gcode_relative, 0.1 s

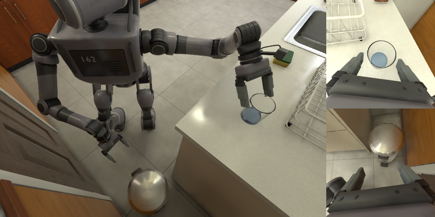R 427 27 568, 34 43 -84, 79 -61 0, 94. L 396 578 997, 66 27 -70, 38 -93 0, 94. Camera 700 244 1427, -54 3 -84, 4 100 1

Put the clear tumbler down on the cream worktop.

T2 G91 G1 X-9.7 Y-3.4 Z11.9
